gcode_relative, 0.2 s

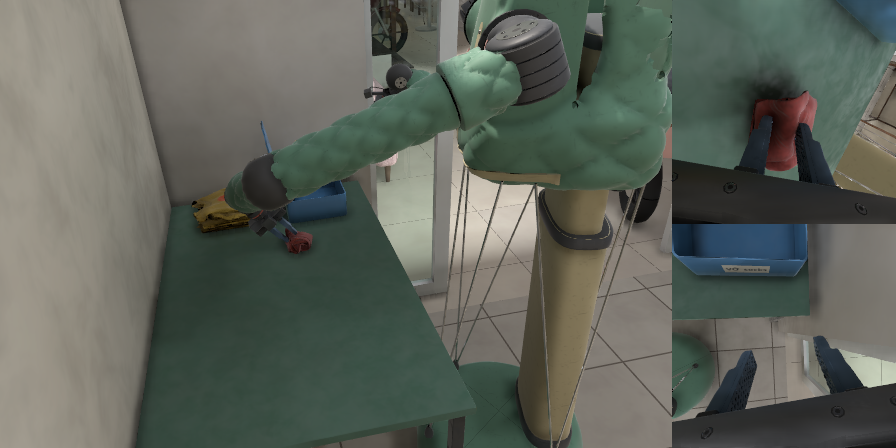R 398 -511 223, 38 -7 -92, 44 -87 24, 60. L 661 -133 42, -58 -22 -78, -73 -27 62, 25. Base. Camera 303 1301 923, 12 -86 -50, -99 -10 -7

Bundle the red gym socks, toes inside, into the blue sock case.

T2 G91 G1 X2.8 Y1.6 Z2.2 A-0.2 B-0.1 C0.0 S28.4
